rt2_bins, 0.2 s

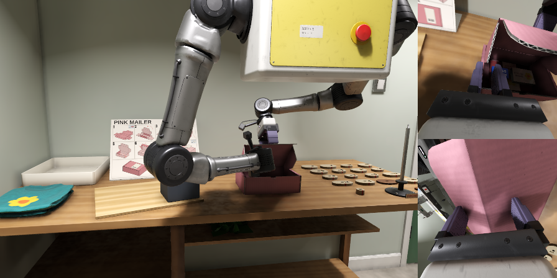R 383 -53 183, -54 0 -84, 84 -1 -54, 87. L 332 50 120, 95 0 -31, 1 -100 2, 20. Base. Camera -618 324 366, 98 -13 -15, -13 -99 1

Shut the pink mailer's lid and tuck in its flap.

0 128 128 128 128 128 128 20 120 143 133 131 129 124 200 128 128 128
